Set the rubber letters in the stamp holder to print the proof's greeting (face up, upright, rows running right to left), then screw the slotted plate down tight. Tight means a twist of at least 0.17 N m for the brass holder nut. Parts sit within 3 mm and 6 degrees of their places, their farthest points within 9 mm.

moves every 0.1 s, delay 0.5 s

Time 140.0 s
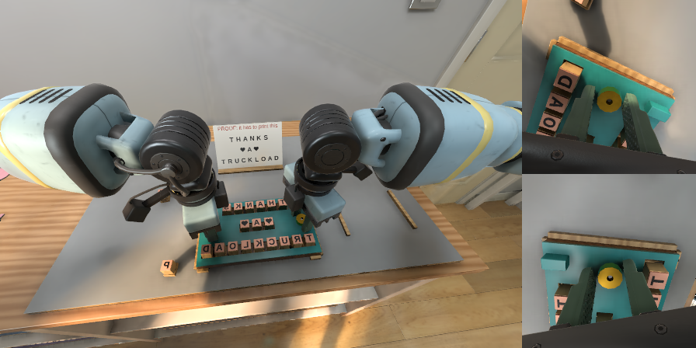C547 R522593303500600500544500410031e598533292 L475591298500600500466500594031e399529289 E500547

R500500500500443500500 L499500500500443500500
R501500500501442500500 L499500499500443500500e499493498
R500501500501443500500e500501500 L499501499500443500500
R500500500500443500500 L499500499500443501500
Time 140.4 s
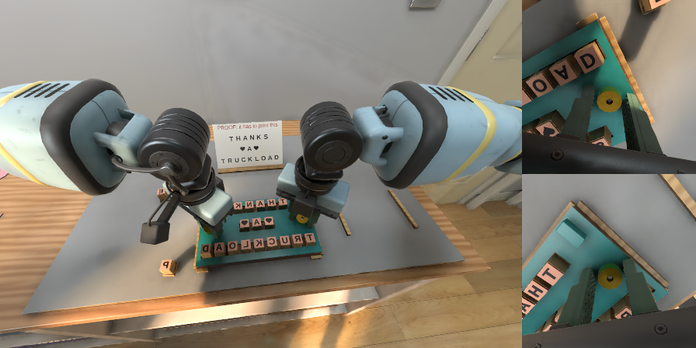C547 R522592303500600500593500463031e599533292 L475591298500600501412500547031e399527289 E500547

R500500500500443500500 L500500499500443501500
R500501500500443500500e501502500 L499501499500443500500
R500500500501443500500 L500499499501443500500
R500499500501443500500 L500499499501443501500e502492499
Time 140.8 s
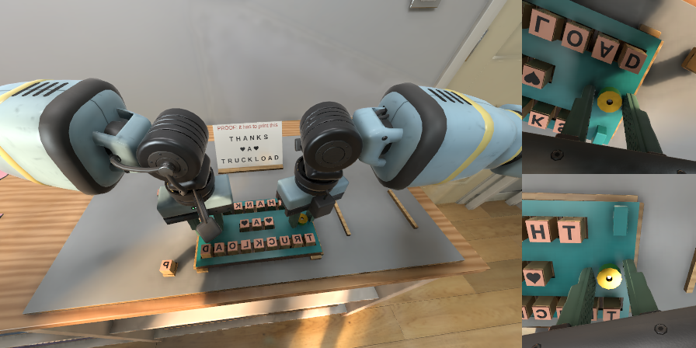C547 R522592303500600500593500536031e599535292 L475591298500600500403501475031e398525288 E500547

R500500500500442500500 L500500499500442501500
R500500500500443499500e499500500 L501500499500442500500e502491498
R500500500500442500500 L501500500501442500500
R500500500501443500500 L500500499501443500500
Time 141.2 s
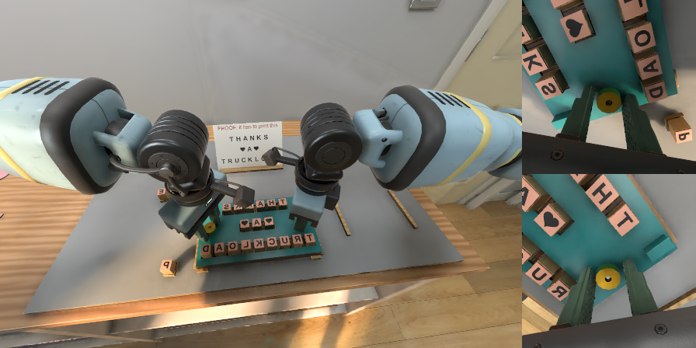C547 R522593303500600500536501593031e599536292 L474591298500600500455500411031e399523288 E500547

R501501500501443500500e500501500 L501500499500443500500e502494499
R500500500500443500500 L501500500500443501500
R500500500500442500500 L501500500500442501500
R500500500500442500500e500501500 L501500500500443500500e503490498
